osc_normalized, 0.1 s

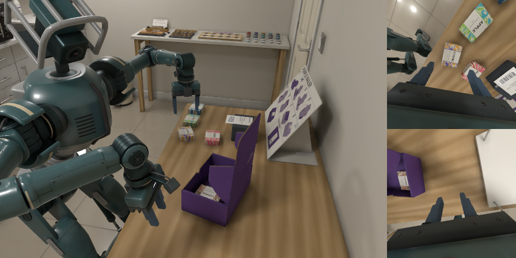R 434 -223 147, 17 19 -97, 5 -98 -18, 40. L 293 369 134, 1 0 -100, 85 52 1, 81. Base. Camera 688 -717 706, -27 82 -50, 95 32 1

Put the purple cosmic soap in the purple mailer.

[0.000, 0.000, 0.000, 0.000, 0.000, 0.000, 0.27, -0.002, 0.001, -0.074, 0.000, 0.000, 0.000, -0.48, 0.000, 0.000, 0.000]
